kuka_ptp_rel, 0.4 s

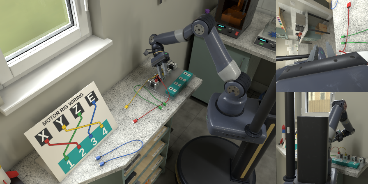R joints 23 48 73 41 110 -86, 461 -21 194, -37 82 -44, 66 -10 -74, 28. Torso joints 531. Base. Camera 340 1107 1180, 16 -69 -71, -97 -23 0

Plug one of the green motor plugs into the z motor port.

PTP_REL {A1 -7.08, A2 1.17, A3 -2.60, A4 -4.92, A5 0.21, A6 -23.16}
